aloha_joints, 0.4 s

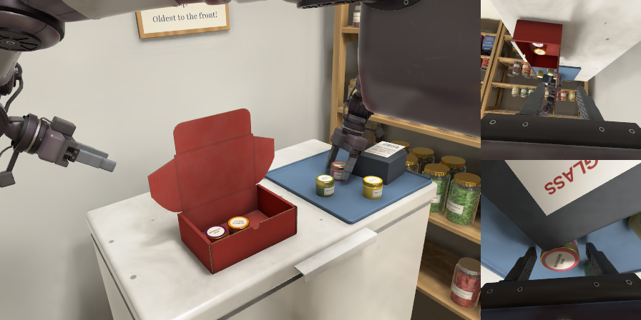R joints 75 46 -121 66 -32 20 45, 532 -306 885, 10 33 -94, -96 29 0, 78. L joints 85 48 -113 43 -71 70 -2, 550 341 1097, -1 -81 -59, 100 0 -2, 50. Torso joints 915. Base. Camera -151 459 1363, 78 -48 -40, -55 -84 -6
[1.483, 0.832, -1.971, 0.752, -1.237, 1.227, -0.033, 0.45, 1.305, 0.801, -2.118, 1.148, -0.564, 0.355, 0.791, 0.71, 0.915, 0.000, 0.000, 0.000]

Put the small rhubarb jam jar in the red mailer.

[1.483, 0.833, -1.971, 0.752, -1.237, 1.227, -0.033, 0.45, 1.306, 0.799, -2.118, 1.146, -0.566, 0.357, 0.792, 0.35, 0.915, 0.000, 0.000, 0.000]
